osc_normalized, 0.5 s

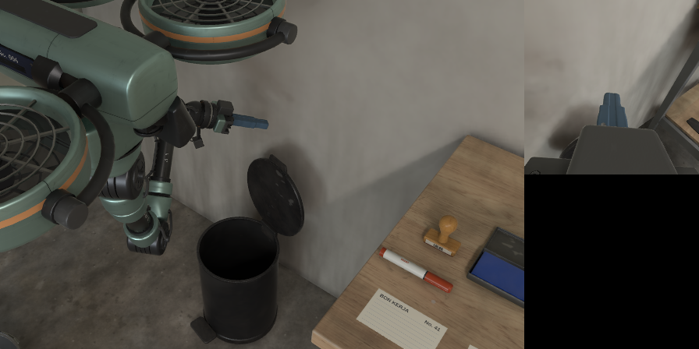R 74 476 772, 62 69 -38, 75 -66 0, 0. Camera 696 -488 1720, -39 60 -70, 84 55 1

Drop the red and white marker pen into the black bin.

[0.001, 0.000, 0.240, 0.000, 0.000, 0.000, 1.00]
